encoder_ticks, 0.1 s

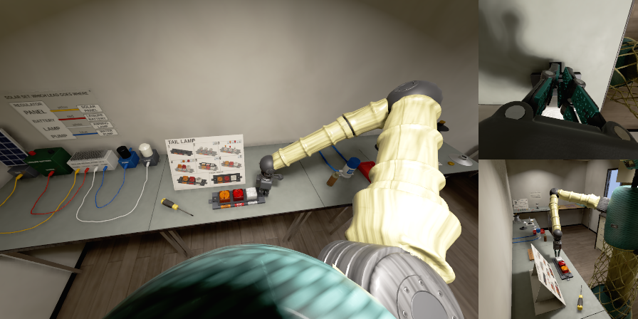R joints 113 58 29 126 -107 -51 10, 523 -338 43, 1 -1 -100, -85 53 -2, 10. Torso joints 807. Base. Head -22 46. Camera 125 -31 807, 64 -26 -72, -37 -93 0
3337,2713,2378,3485,829,1470,2160,10,807,0,0,2048,1798,2572

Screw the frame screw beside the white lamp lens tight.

3308,2733,2416,3491,823,1447,2436,7,808,0,0,2048,1799,2572
